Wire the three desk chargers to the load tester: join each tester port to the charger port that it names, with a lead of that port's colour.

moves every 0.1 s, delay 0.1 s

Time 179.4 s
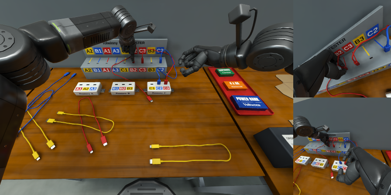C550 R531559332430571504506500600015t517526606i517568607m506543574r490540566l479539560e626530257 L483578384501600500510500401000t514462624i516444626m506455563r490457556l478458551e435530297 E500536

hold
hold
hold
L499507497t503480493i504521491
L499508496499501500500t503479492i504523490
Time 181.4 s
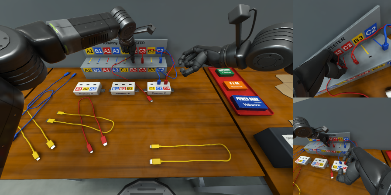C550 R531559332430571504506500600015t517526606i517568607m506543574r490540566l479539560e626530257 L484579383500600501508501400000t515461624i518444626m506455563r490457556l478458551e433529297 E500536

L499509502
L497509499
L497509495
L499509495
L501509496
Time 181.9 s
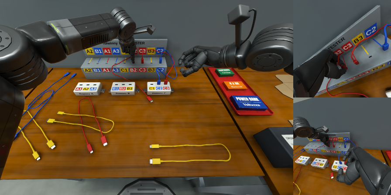C550 R531559332430571504506500600015t517526606i517568607m506543574r490540566l479539560e625530257 L483579383501600501508501400000t515461624i518443626m506455563r490457556l478458551e434529297 E500536

L501509500
L499509502
L498509500
L498509497
hold
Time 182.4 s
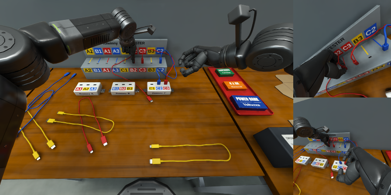C550 R531559332430571504506500600015t517526606i517568607m506543574r490540566l479539560e625530257 L484579384500600501508501400000t515461624i518444626m506455563r490457556l478458551e434530297 E500536

hold
hold
L498508497499500500500
L497508496499499500500
L498508496
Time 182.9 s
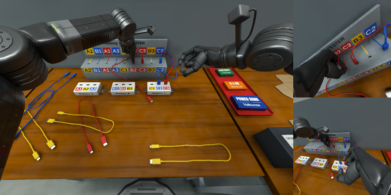C550 R531559332430571504506500600015t517526606i517568607m506543574r490540566l479539560e626530257 L484580383501600501508501400000t515461624i518443626m506455563r490457556l478458551e434530297 E500536

L500508497499499500500
L500507499499499500500
L498507501498498501500
L497507499
L497508496
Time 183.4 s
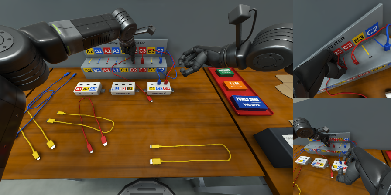C550 R531559332430571504506500600015t517526606i517568607m506543574r490540566l479539560e626530257 L484580383501600501511500401000t514462624i518444626m506455563r490457556l478458551e434530297 E500536

L499508495
L500508496
L500508499
L499508501499501500500
L498508499
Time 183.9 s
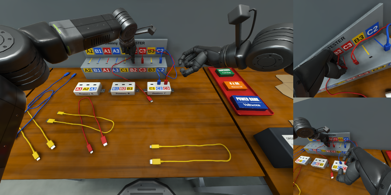C550 R531559332430571504506500600015t517526606i517568607m506543574r490540566l479539560e626530257 L484580383500600501511501401000t514461624i518444626m506455563r490457556l478458551e434530297 E500536

L497508496
L498508495
L500508496
L500508499
L499508501
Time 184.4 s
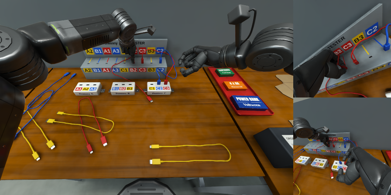C550 R531559332430571504506500600015t517526606i517568607m506543574r490540566l479539560e626530257 L483580383501600501511501401000t514461624i518444626m506455563r490457556l478458551e434530297 E500536

L498509500
L498509498
hold
hold
L499509497
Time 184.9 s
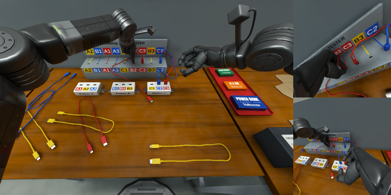C550 R531559332430571504506500600015t517526606i517568607m506543574r490540566l479539560e626530257 L483580383501600501511501401000t514461624i518444626m506455563r490457556l478458551e434530297 E500536

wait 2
L499506498t503481493i502522491
L499503498t503483493i502520492
L499500498t502484494i501519493
L499497498t502485494i502518493
L498497498t503485495i503517494
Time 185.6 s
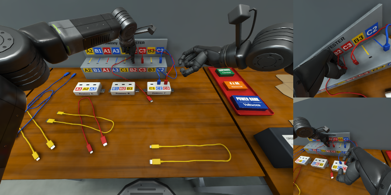C550 R531559332430571504506500600015t517526606i517568607m506543574r490540566l479539560e625530257 L484579383500600500511500401000t514462624i516444626m506455563r490457556l478458551e434530297 E500536

hold
Lt503485495
hold
Li503517494
L498499498t502488496i502514495m500500501
L498500498t502496498i501506497m500502503r500501502l501501503
Lt501506500i499496499m500500506r500502505l501503505
L498500498t501509500i499492499m500501506r500502509l500502504
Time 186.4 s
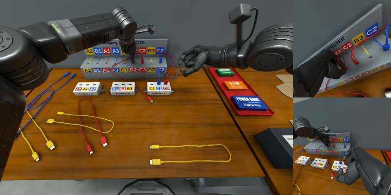C550 R531559332430571504506500600015t517526606i517568607m506543574r490540566l479539560e626530256 L484579382500600500511500401000t514463624i516443626m506456565r490458557l478459553e434530296 E500536

Lt501510500i499492499
Lt500506500i499493499m500500502l500500502
R499493499 Lt500502500i500498500m500500502r500500502
R499481499 Lm500500502
R503468499500501500500 Lt500499500m500500502l501500502
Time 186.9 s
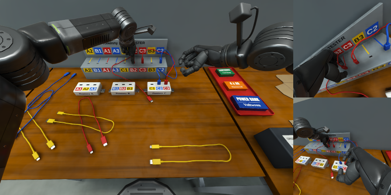C550 R531558332430571504506500600015t517526606i517568607m506543574r490540566l479539560e626530256 L483580382500600500511500401012t515472624i515434625m506456571r490460566l478461557e434530297 E500536

R510461497500503500500 Lm500500502
R523467494500506500500 Lm500500502
R540484491500511500500 Ll500500501
R552503490500514500500e522518463
R558513489500516500500e522524460 Le503498500
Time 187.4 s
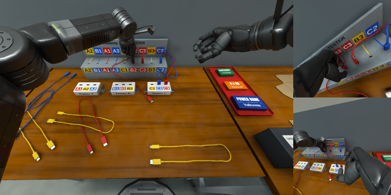C550 R542546330430571511516500599015t517526606i517568607m506543574r490540566l479539560e628529251 L484580382500600500511500401010t515471624i515435625m507457574r490460566l479461559e434530297 E500536

R556516489500515500500 L499495499
R553516489500515500500 L499488499
R546514490500513500500 L499480499
R536510493500510500500 L499471499
R523506495499506499500 L501464495500497500500
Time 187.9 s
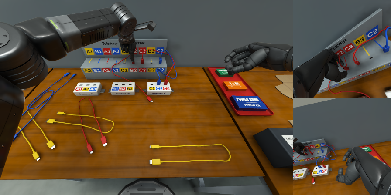C550 R567553326434570528539500592015t517526606i517568607m506543574r490540566l479539560e637542232 L483575383500600500511500401010t515471624i515435625m507457574r490460566l479461559e435528296 E500536

R510503497 L504462488500493500500
L508472478500488500500
L512489469500483500500e506480492
L515505463500480500500
L517513461500479500500
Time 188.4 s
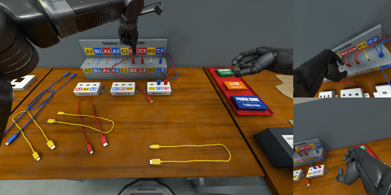C550 R572555326436571530542500591015t517526606i517568607m506543574r490540566l479539560e638545228 L487564374500600500528500404010t515471624i515435625m507457574r490460566l479461559e437520294 E500536

L517514462500479500500
L516515462499479500500
L516516462499479500500e519496499
L517518461499479500500e522497499
L516520462500479500500
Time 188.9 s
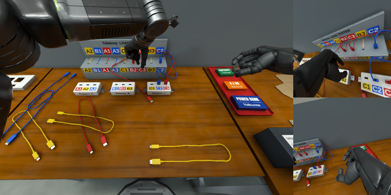C550 R572554326436571530542500591015t517526606i517568607m506543574r490540566l479539560e638545228 L495571356500600500559500419010t515471624i515435625m507457574r490460566l479461559e442516292 E500536

L516524463500479500500
L515527465500480500500
L514529467499482500500e520519508
L511525473499485500500e514524509
L509520479499489500500e510527510
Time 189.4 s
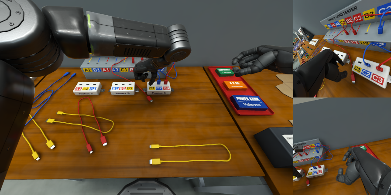C550 R572554326436571530542500591015t517526606i517568607m506543574r490540566l479539560e637545229 L503583339500600500581500442010t515471624i515435625m507457574r490460566l479461559e451518293 E500536

L505513486500492500500e506523508
L502507492e501516505
Le499510503
hold
hold
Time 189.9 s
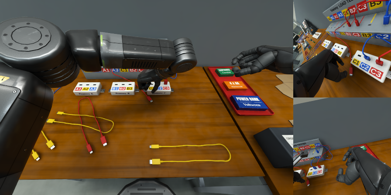C550 R571554326436571530542500591015t517526606i517568607m506543574r490540566l479539560e637545229 L505588335500600500586500450010t515471624i515435625m507457574r490460566l479461559e453527297 E500536

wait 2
Lt500498500i500502500
Lt500496500i500504500
Lt500496500i500505500
Lt500496500i500505500
Lt500496500i501505500
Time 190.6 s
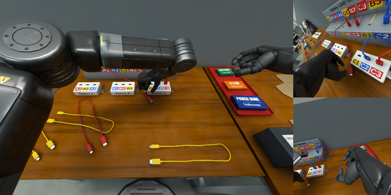C550 R572554326436571530542500591015t517526606i517568607m506543574r490540566l479539560e637545229 L505588335500600500586500450005t515467624i515439625m507457574r490460566l479461559e453528297 E500536

Lt500496500i501505500
Lt500499500i500501500
Lt500496499i500505499r500500499l500500499
Lt500499500i500501500r499500500l500500501
Lt500498499i500503499l501500500
